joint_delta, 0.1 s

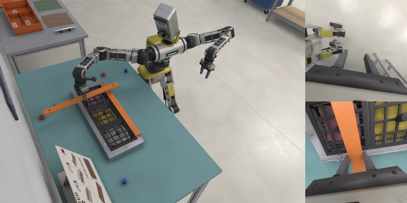R joints 84 122 -75 76 91 -100 -139, 95 -701 110, 0 0 -100, 100 6 0, 40. L joints 128 48 -110 126 -64 84 -18, 329 163 142, 0 0 -100, 100 1 0, 50. Torso joints 353. Base. Camera 1197 -1005 1267, -53 43 -73, 55 83 9

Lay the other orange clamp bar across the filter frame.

R493478507490500500592480 L500501500500500500500500 B500500500
